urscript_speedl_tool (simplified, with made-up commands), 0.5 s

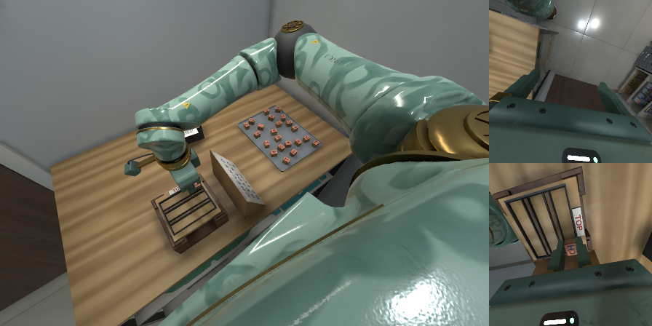R -149 454 235, 0 100 0, -58 0 82, 21. L -520 211 -171, 0 100 0, -76 0 -65, 110. Base. Head -40 56. Camera 558, 0 83 56, 100 0 0

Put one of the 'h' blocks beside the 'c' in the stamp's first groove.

right: speedl(in_tool([-0.001, -0.001, 0.038, 0.00, 0.00, 0.00]), a=5)
right: rq_move(255)
left: speedl(in_tool([0.000, 0.000, 0.000, 0.00, 0.00, 0.00]), a=5)
left: rq_move(0)
set_base([0.000, 0.000, 0.000])
set_head([0.00, 0.00])
